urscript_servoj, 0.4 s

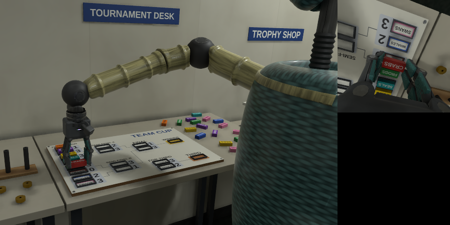R joints 105 -1 71 84 108 73 91, 688 273 50, 0 0 -100, 19 98 0, 55. Torso joints 548. Base. Camera -266 729 545, 71 -64 -29, -66 -75 5
servoj([1.8340, -0.0156, 1.2467, 1.4727, 1.8783, 1.2779, 1.5895])
rq_move(130)
set_torso([0.548])
set_base([0.000, 0.000, 0.0000])

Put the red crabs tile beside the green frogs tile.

servoj([1.8331, -0.0123, 1.2450, 1.4771, 1.8762, 1.2754, 1.5897])
rq_move(154)
set_base([0.000, 0.000, 0.0003])
